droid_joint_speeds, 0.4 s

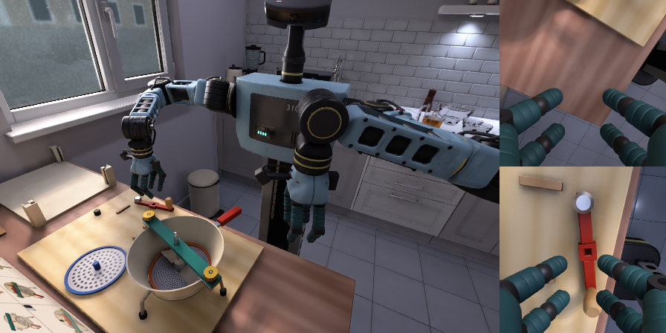R joints 112 101 -123 134 -101 84 29, 315 -360 941, 1 1 -100, -99 -11 -1, 26, tips 18 -21 131, 19 21 131, -19 20 131, -19 -20 131. L joints 93 48 -76 116 -80 104 -84, 401 152 1095, 0 0 -100, -90 -44 0, 34, tips 19 25 131, 19 -25 131, -19 -25 131, -19 25 131. Torso joints 732. Base. Camera 751 203 1422, -78 -36 -51, -44 90 4

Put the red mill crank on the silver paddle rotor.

[-0.02, 0.00, 0.00, -0.01, 0.00, -0.01, -0.02, 0.77, 0.000, 0.000, 0.000, 0.000, 0.000, 0.000, 0.000, 0.000, 0.000, 0.000, 0.000, 0.000, 0.00, 0.00, 0.00, 0.00, 0.00, 0.00, 0.01, 0.69, 0.000, 0.000, 0.000, 0.000, 0.000, 0.000, 0.000, 0.000, 0.000, 0.000, 0.000, 0.000, 0.000, 0.000, 0.000, 0.000]
